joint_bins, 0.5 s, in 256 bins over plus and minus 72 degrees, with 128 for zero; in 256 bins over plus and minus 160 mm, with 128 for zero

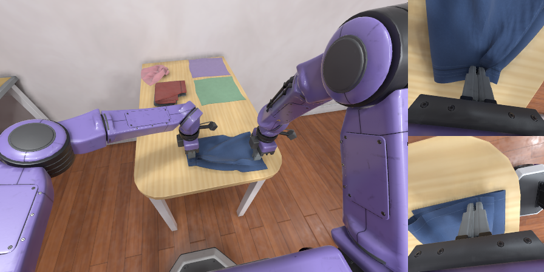R joints 143 -4 -9 114 25 -36 -100, 454 -285 819, -1 1 -100, -100 0 1, 3. L joints 100 7 67 79 81 85 -47, 508 -31 820, 0 0 -100, -100 -1 0, 4. Torso joints 671. Base. Head -10 50. Camera 127 -14 1383, 63 -11 -77, -18 -98 0

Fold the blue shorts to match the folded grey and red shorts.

132 128 128 136 127 133 125 18 129 130 128 135 127 127 133 19 128 128 128 128 128 128
